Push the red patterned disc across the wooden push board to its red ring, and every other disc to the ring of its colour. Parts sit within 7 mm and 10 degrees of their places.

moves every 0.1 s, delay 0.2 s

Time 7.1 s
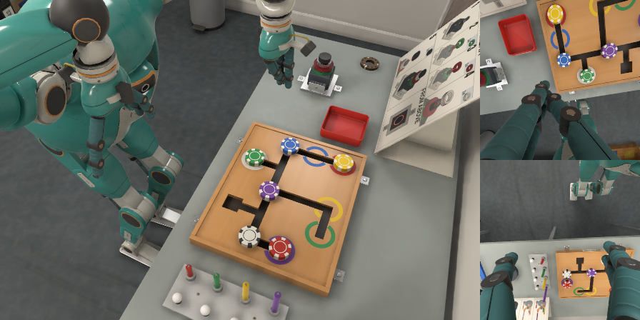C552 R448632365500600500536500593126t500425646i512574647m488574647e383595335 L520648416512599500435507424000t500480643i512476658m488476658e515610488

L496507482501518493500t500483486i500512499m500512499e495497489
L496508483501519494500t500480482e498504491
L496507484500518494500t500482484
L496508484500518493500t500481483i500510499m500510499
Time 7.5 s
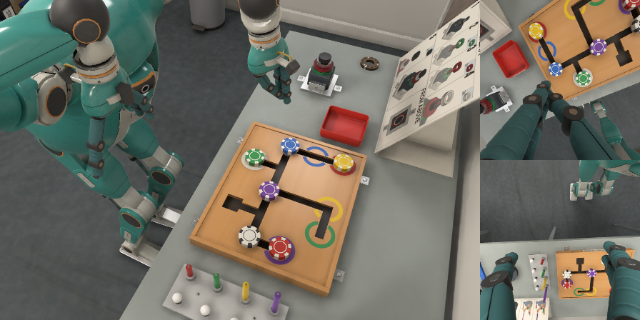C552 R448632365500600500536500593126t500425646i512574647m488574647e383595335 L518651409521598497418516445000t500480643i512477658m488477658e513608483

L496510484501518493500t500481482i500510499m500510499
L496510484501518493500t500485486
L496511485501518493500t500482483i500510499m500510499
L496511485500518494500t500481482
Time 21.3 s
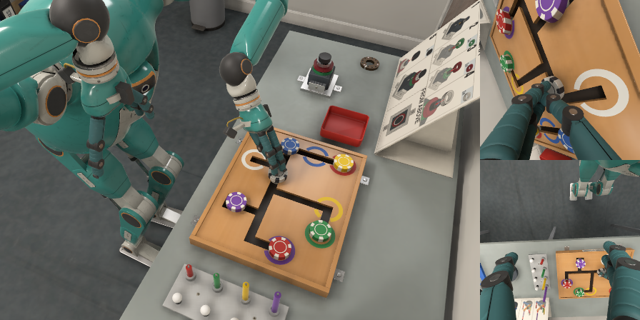C552 R448632365500600500536500593126t500425646i512574647m488574647e383595335 L519687397536581454450558564000t500475640i512477656m488476657e520624494

L494503508t500490491i500505500m500509499
L486502508t500494494i500507500m500512498
L479502509t500491491i500505500m500509499
L474502510t500492493i500506500m500512499
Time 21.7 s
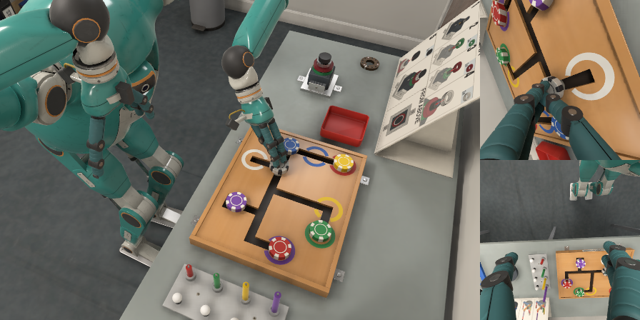C552 R448632365500600500536500593126t500425646i512574647m488574647e383595335 L517687402536581454450558564000t500475639i512475657m488476657e521623497

L472503511t500492493i500504500m500508500
L476503509m500511499
L483503506t500493494i500505499m500509499
L489503504t500493495i500505499
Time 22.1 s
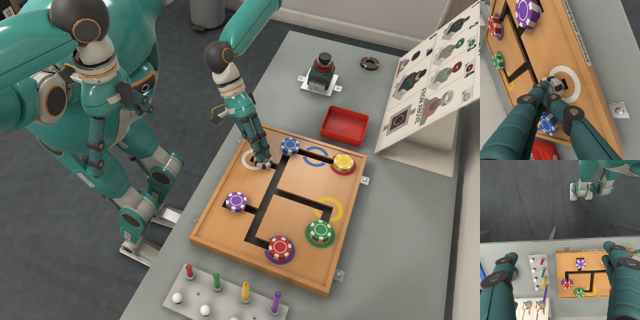C552 R448632365500600500536500593126t500425646i512574647m488574647e383595335 L507687405536581454450558564000t500476640i512474658m488475657e520623496

Lm500509498
Lt500491494i500504499
Lt500492494i500505499
Lm500511498
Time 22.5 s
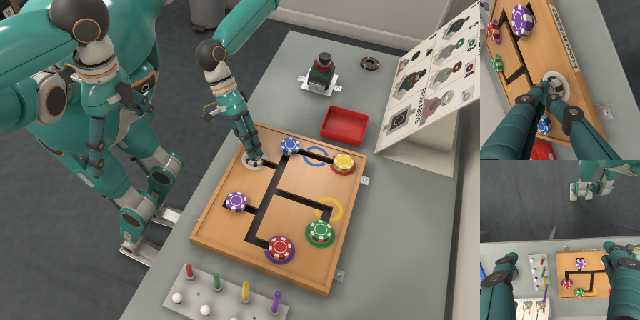C552 R448632365500600500536500593126t500425646i512574647m488574647e383595335 L504687406536581454450558564000t500475640i512475657m488475657e520623496

L499497501t500494494i500506499m500509499
L499490501t500491491i500506500m500512498
L504486502t500491491i500506500m500509499
L511487504t500492492i500505500m500511499
L521490508i500505500m500508500
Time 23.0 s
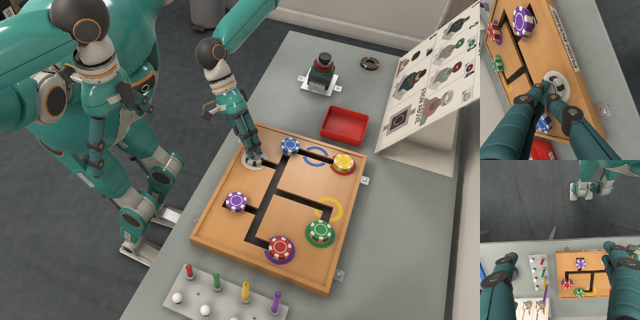C552 R448632365500600500536500593126t500425646i512574647m488574647e383595335 L504685407535582455450557565000t500476639i512476657m488477657e520620497

L529494512i500503500m500510499
L534499514i500503499m500507499
L535504515e501500527
L530508513t500490493
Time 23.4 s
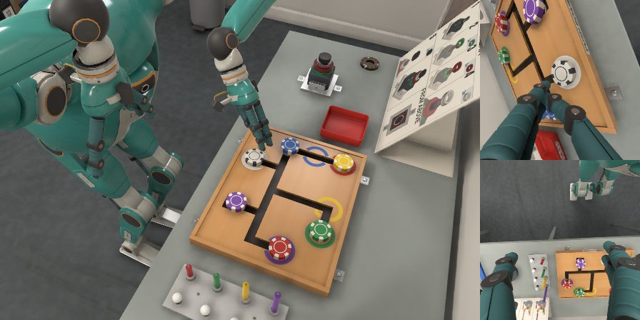C552 R448632365500600500536500593126t500425646i512574647m488574647e383595335 L516681411535582455449557565000t500477640i512477657m488478657e521619507

L523510509i500504499
L514508506m500507498
L505504502t500493495i500505500
Lt500491492m500509498
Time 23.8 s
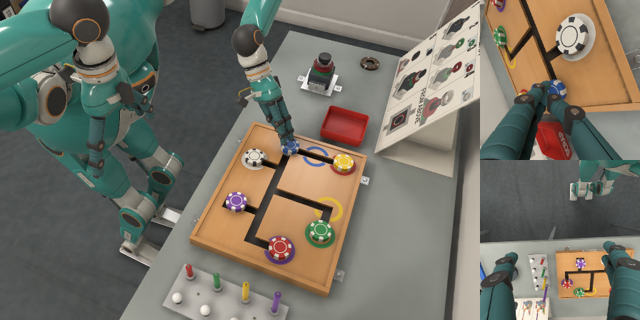C552 R448632365500600500536500593126t500425646i512574647m488574647e383595335 L526685416535582455449557565000t500476640i512477656m488477657e521621514

Lt500494494i500504500m500507499
L500500500i500505500
L500504500t500493493i500504500m500507500
L500509500
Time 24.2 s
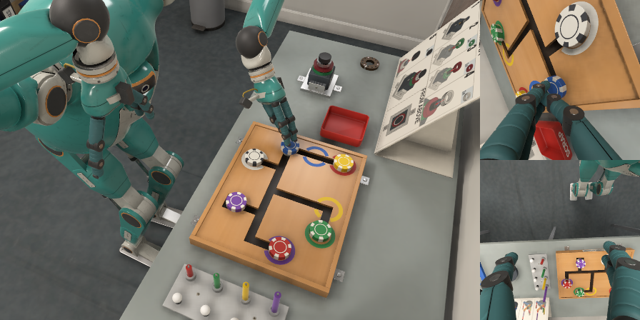C552 R448632365500600500536500593126t500425646i512574647m488574647e383595335 L526685416535582455450557565000t500477639i512476657m488478656e521621514

L498510497i500503499
L496505491m500508499
L493504483t500488490m500508499
L490503475t500491493i500505499m500510498
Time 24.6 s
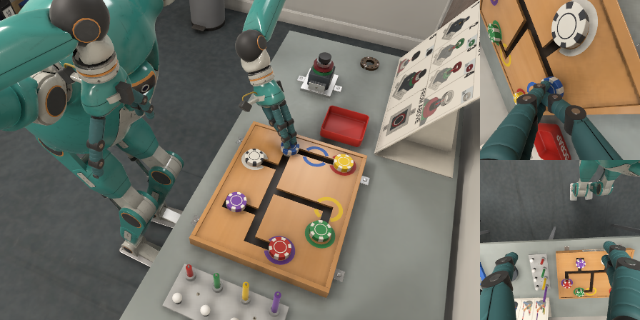C552 R448632365500600500536500593126t500425646i512574647m488574647e383595335 L526687414536581454450558564000t500477639i512476657m488477657e521623512

L486503466t500490492m500511498
L483503459i500505498m500513497
L481503456t500491493i500504499m500516496
L481503456t500493495i500504499m500518495
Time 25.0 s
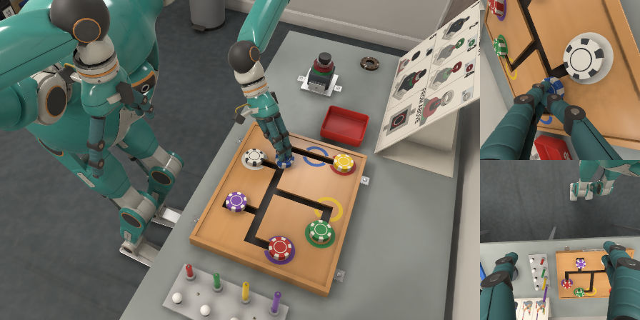C552 R448632365500600500536500593126t500425646i512574647m488574647e383595335 L521687401536581454450558564000t500476639i512477656m488477657e521624497

L481503456t500491494i500505500m500517496
L481503456t500493495m500517496
L482503458t500492493m500511499
L484503463t500492492i500505500m500507500
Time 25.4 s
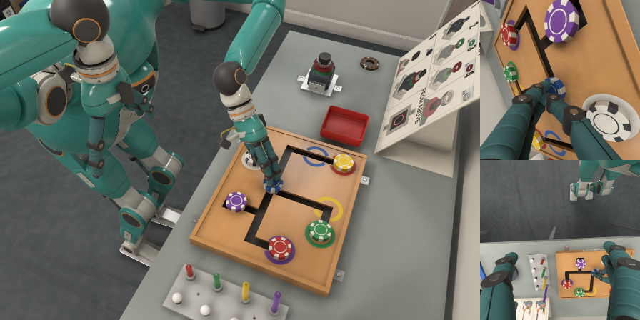C552 R448632365500600500536500593126t500425646i512574647m488574647e383595335 L513687382536582455450558564000t500476640i512477656m488480656e516626478

L488503472m500506500
L491503480i500505500
L494503489m500511498
L497503495t500491493m500512497
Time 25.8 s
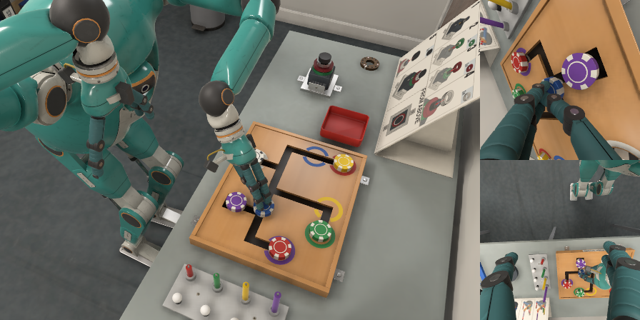C552 R448632365500600500536500593126t500425646i512574647m488574647e383595335 L508687370536582455450558564000t500476639i512476657m488477657e510627466

Li500505499m500514497
Lm500513497
Lt500493494m500508499
L499499500i500505499m500507499
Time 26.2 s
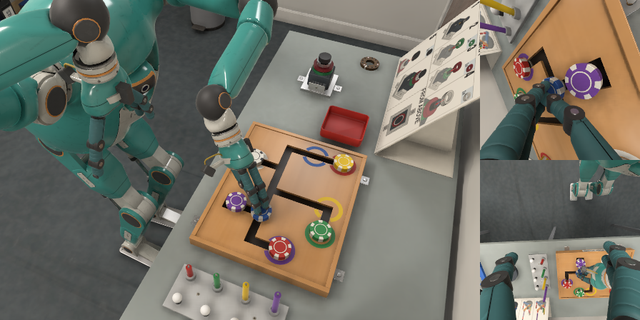C552 R448632365500600500536500593126t500425646i512574647m488574647e383595335 L508687368536581454450558564000t500476639i512476657m488478656e509627465

L499491500
L504487503t500493493i500506499m500511498
L511488508m500507500
L520492514i500504500
L529493519m500506500
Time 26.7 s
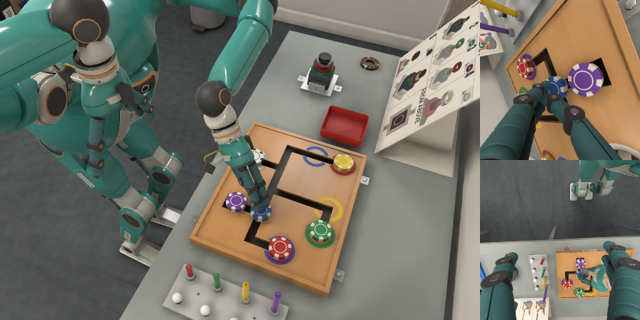C552 R448632365500600500536500593126t500425646i512574647m488574647e383595335 L509684369535582455450557564000t500476639i512477656m488479656e510625467

L536494524m500508499
L541495528i500505500m500507498e514494533
L543497530i500504501e513496535
L543500530t500490493
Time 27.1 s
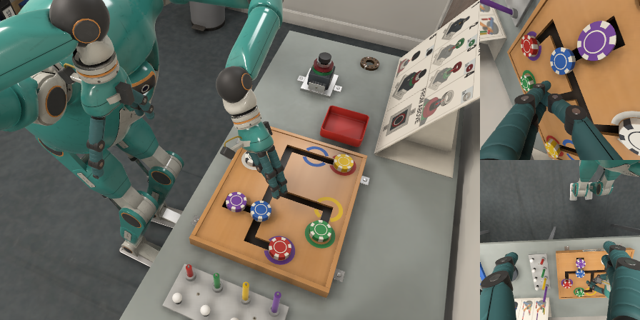C552 R448632365500600500536500593126t500425646i512574647m488574647e383595335 L524681380535582455450557564000t500477639i512477657m488479657e516623479

L543503530t500489491i500503500m500509498
L545504530t500491493i500504499m500505499
L542506528t500490492m500505500
L538507526t500492494i500504499
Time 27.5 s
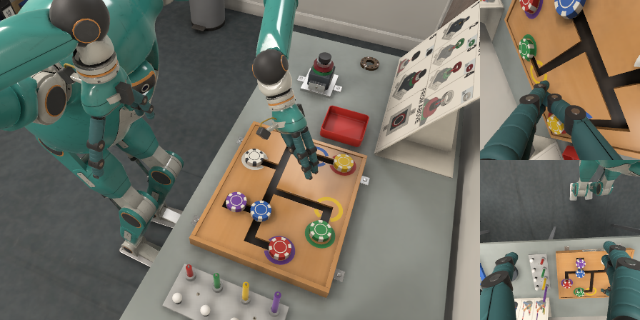C552 R448632365500600500536500593126t500425646i512574647m488574647e383595335 L543681393535582455450557565000t500477639i512475658m488479656e520624494

L530508521t500492493i500504499m500506500
L522508515t500493494i500504499
L513506508i500505498m500508499
L505503503
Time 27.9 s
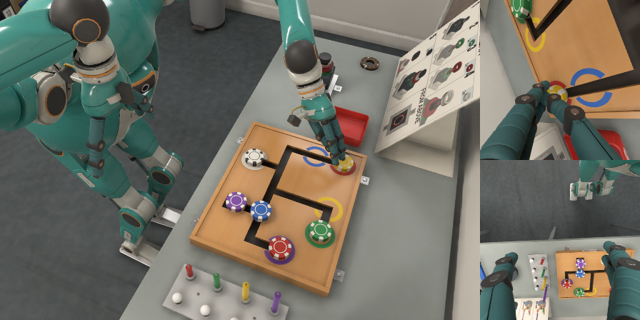C552 R448632365500600500536500593126t500425646i512574647m488574647e383595335 L555684402535582455450557564000t500476639i512476657m488477657e522627502

Li500504499m500507498
Lt500492495i500504500
Lm500508497
L500503500m500507498
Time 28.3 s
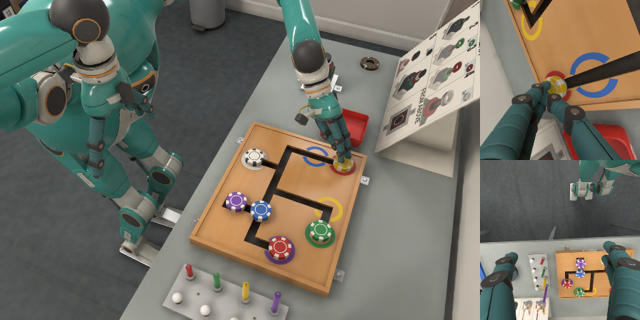C552 R448632365500600500536500593126t500425646i512574647m488574647e383595335 L558685403535582455450558564000t500476639i512477656m488478656e522628502

L500508500i500505500
L497509501t500494494m500506500
L491505504i500507500
L481503508i500506500
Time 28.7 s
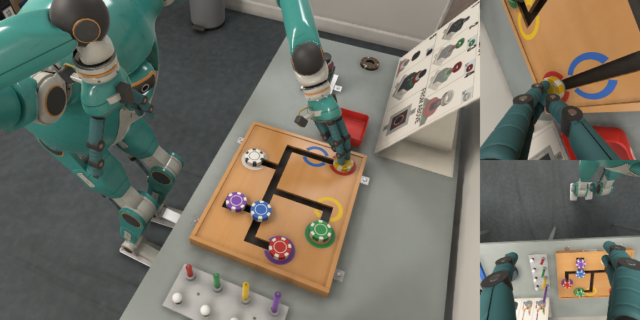C552 R448632365500600500536500593126t500425646i512574647m488574647e383595335 L557687403536582455450558564000t500475639i512475657m488477656e522629503

L471502512t500493494i500506499m500513498
L462502516t500493494i500505499m500512498
L455503519m500508499
L456503519i500505499m500507499
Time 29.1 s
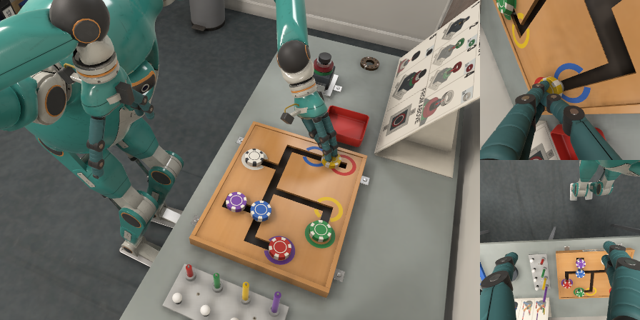C552 R448632365500600500536500593126t500425646i512574647m488574647e383595335 L546687408536581454450558564000t500476639i512475657m488478656e522627508

L460503517i500506499m500511497e499494510
L468503514i500505499m500508498
L478503510i500506498m500507498
L485503502m500507499
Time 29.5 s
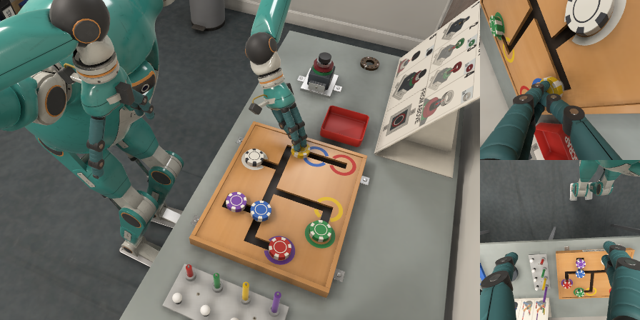C552 R448632365500600500536500593126t500425646i512574647m488574647e383595335 L528687415536581454450558564000t500475639i512476656m488478656e522625514

L490502492
L490502481t500493494m500507500
L489502472
L485502462i500505500m500508499
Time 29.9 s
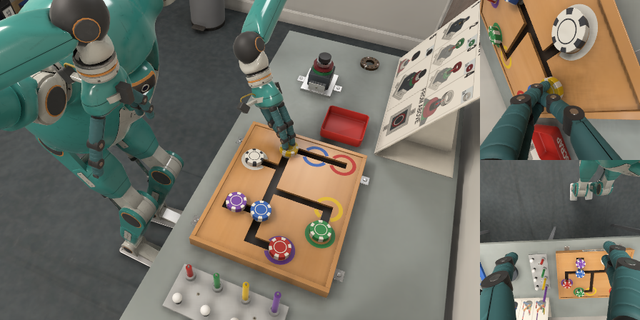C552 R448632365500600500536500593126t500425646i512574647m488574647e383595335 L524687412536581454450558564000t500475638i512476655m488477656e522626510

L482503455m500510498
L482503455t500493495m500512498
L483503460m500513497
L487503468i500505500m500513497
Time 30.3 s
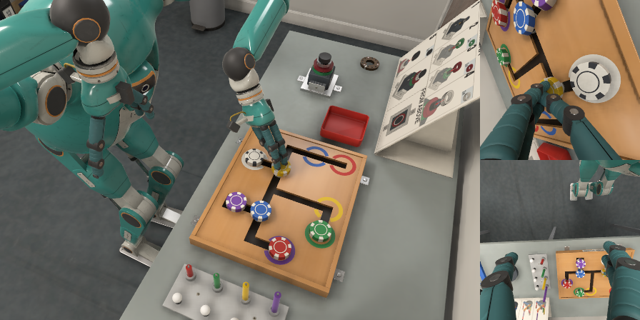C552 R448632365500600500536500593126t500425646i512574647m488574647e383595335 L518687394536582455450558564000t500475639i512476656m488478656e520627491

L491503478m500515497
L498503485i500505500m500513498
L507503490t500493494i500505500m500508499
L519503491t500493493m500507500
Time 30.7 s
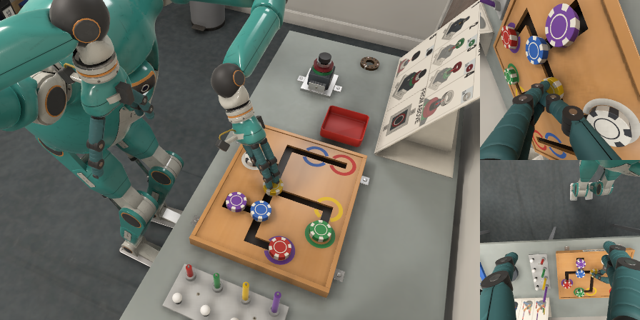C552 R448632365500600500536500593126t500425646i512574647m488574647e383595335 L514687384536582455450558564000t500475639i512476657m488479656e517628481

L529503489i500505501m500507500
L538503485t500493493i500506500m500507500
L544503483i500505500m500511498
L545503483i500504499
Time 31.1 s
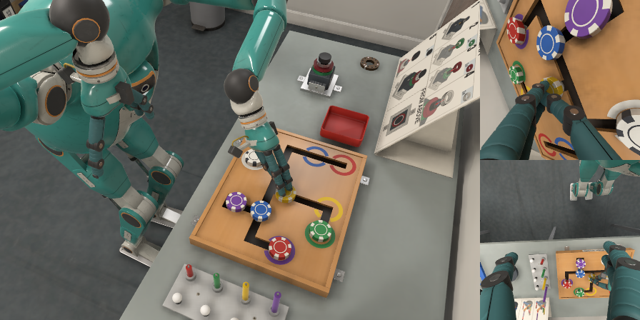C552 R448632365500600500536500593126t500425646i512574647m488574647e383595335 L525687379536582454450558564000t500476639i512473658m488477657e516629479

L541503485t500491493i500506499m500512498
L531503488t500491493i500506499m500514498
L522504491i500506498m500511499
L513504495t500491494i500506498m500513499
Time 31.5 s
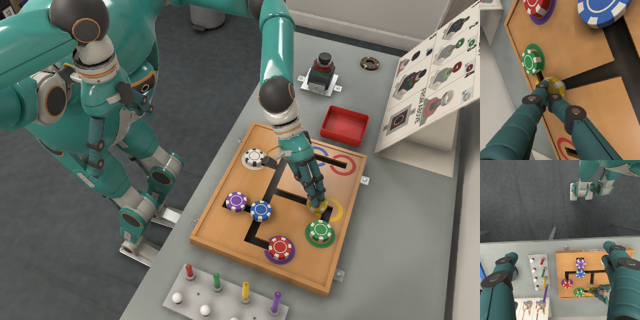C552 R448632365500600500536500593126t500425646i512574647m488574647e383595335 L542687373536582455450558564000t500478640i512474658m488480656e514632474

L506504498i500504498m500515498
Li500509497
Li500512497m500520495
Li500508498m500521494
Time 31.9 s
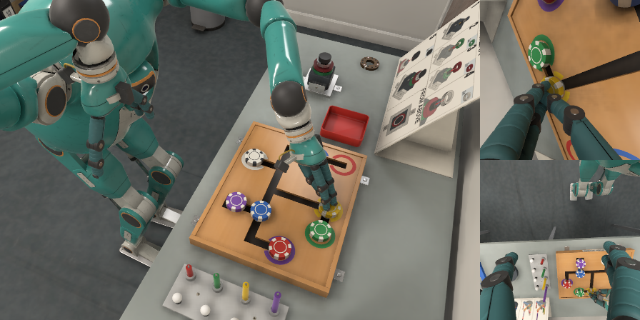C552 R448632365500600500536500593126t500425646i512574647m488574647e383595335 L545687372536581454450558564000t500477640i512478656m488478658e513633472

L501499500t500492495i500506499m500522494
L500492501t500492494m500513497
L495487500i500506500m500509498
L487486499t500490491m500505500
L476490498t500493493i500507500m500509499
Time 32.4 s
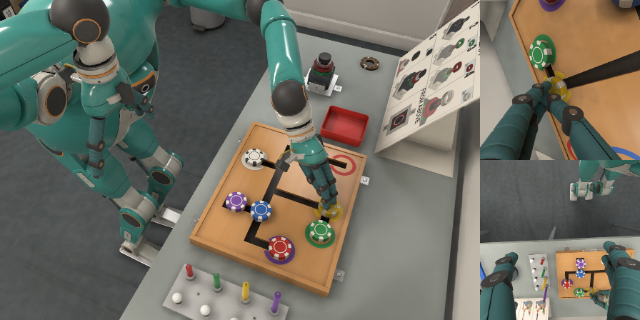C552 R448632365500600500536500593126t500425646i512574647m488574647e383595335 L545685372536582455450558564000t500476640i512478656m488480656e513631472

L465492498t500492492i500512498m500507500
L456495497t500490492i500511499
L451499497t500490492i500507500m500507499
L451504497i500509499m500507498
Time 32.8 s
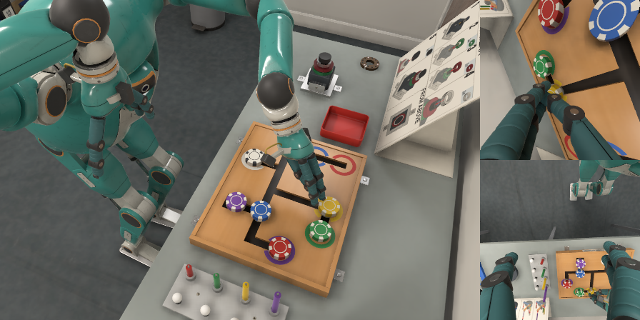C552 R448632365500600500536500593126t500425646i512574647m488574647e383595335 L533681371536582455450558564000t500477640i512478656m488478657e513627472

L454507497t500490493i500507500m500506498
L463510497t500491494m500507498
L473512498i500508499m500509498
L485509499t500492494i500505499m500506499
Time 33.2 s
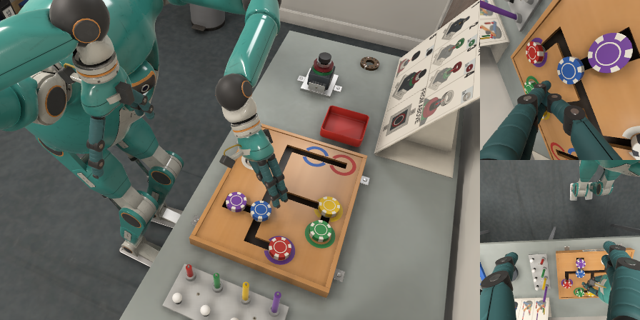C552 R448632365500600500536500593126t500425646i512574647m488574647e383595335 L511683369535582455450558564000t500476640i512475658m488479656e510626467

Lm500510498
Lt500489490i500507498m500506500
L500500500t500490491i500509498m500511499
Lt500493492m500507501
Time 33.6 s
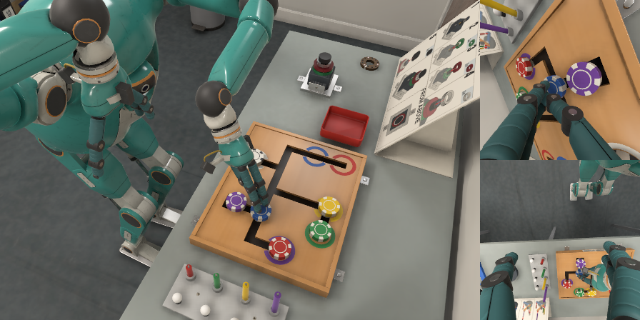C552 R448632365500600500536500593126t500425646i512574647m488574647e383595335 L507685369535582455450557564000t500476640i512475657m488479656e509627466

L500504500t500490490i500511498
L500509500t500492493i500507499m500507499
L501509503m500507499
L503505508m500506498
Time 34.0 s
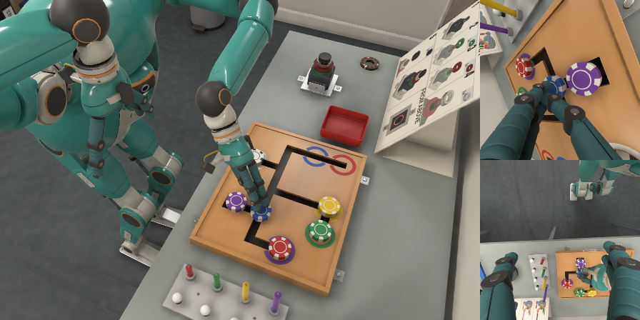C552 R448632365500600500536500593126t500425646i512574647m488574647e383595335 L507686369535582455450557565000t500477639i512478656m488478657e509628466

L507505516i500510499m500508498
L510504522t500490493i500507500m500510497
L511504526t500492494i500511499m500513497
L511504527t500492495i500509499m500513496
